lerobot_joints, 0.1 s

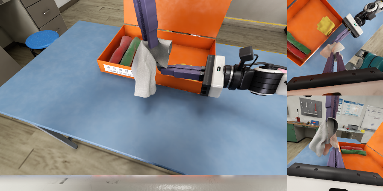R joints 84 67 -108 118 14 17 -121, 462 -70 152, 36 91 -20, 93 -37 -1, 2. L joints 112 13 -86 78 -63 94 14, 447 -17 266, -6 -19 -98, -81 -56 16, 11. Torso joints 302. Base. Head 0 55. Camera 142 0 461, 57 0 -82, 0 -100 0
{"right_j1.pos": 84.3, "right_j2.pos": 67.3, "right_j3.pos": -108.2, "right_j4.pos": 118.0, "right_j5.pos": 13.6, "right_j6.pos": 16.7, "right_j7.pos": -120.8, "right_grip.pos": 1, "left_j1.pos": 112.3, "left_j2.pos": 13.3, "left_j3.pos": -86.0, "left_j4.pos": 77.6, "left_j5.pos": -62.9, "left_j6.pos": 94.2, "left_j7.pos": 13.9, "left_grip.pos": 9, "t1.pos": 302.4, "forward.pos": 0.0, "left.pos": 0.0, "turn_left.pos": 0.0, "pan.pos": 0.0, "tilt.pos": 54.9}

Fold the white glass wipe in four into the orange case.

{"right_j1.pos": 102.3, "right_j2.pos": 66.8, "right_j3.pos": -122.5, "right_j4.pos": 118.9, "right_j5.pos": 9.5, "right_j6.pos": 18.8, "right_j7.pos": -110.3, "right_grip.pos": 0, "left_j1.pos": 111.8, "left_j2.pos": 16.5, "left_j3.pos": -86.6, "left_j4.pos": 79.5, "left_j5.pos": -62.2, "left_j6.pos": 93.1, "left_j7.pos": 10.4, "left_grip.pos": 4, "t1.pos": 297.2, "forward.pos": 0.0, "left.pos": -0.1, "turn_left.pos": 0.0, "pan.pos": 0.0, "tilt.pos": 54.9}
